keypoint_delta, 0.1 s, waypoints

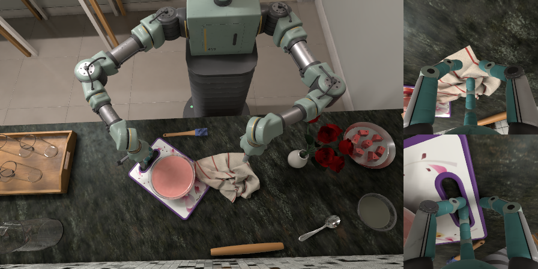R -292 973 265, 1 100 0, -17 1 99, 21, tips 0 -18 143, 17 16 145, -9 -10 141. L 160 894 262, 1 100 0, 100 -1 3, 34, tips 0 25 147, 22 -13 147, -21 -12 147. Base. Camera 1899, -4 93 36, 100 4 0

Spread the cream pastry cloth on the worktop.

R496508501496501516501500488t500504499i491489495m514508497 L489530500507500500497500500t500500500i500500500m500500500 B500500500
